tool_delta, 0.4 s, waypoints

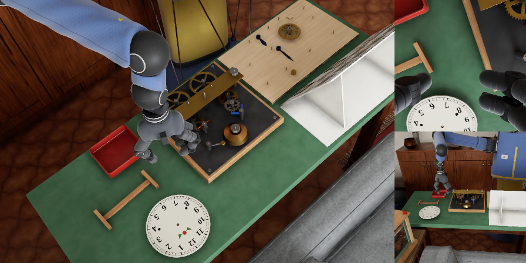R -169 985 562, 1 100 0, 96 -1 27, 57, tips 0 -48 175, 15 30 161, -15 34 162. Camera 1929, -8 84 53, 100 10 0

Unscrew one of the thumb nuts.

R544510488501500576478t500517483i500497499m500493498
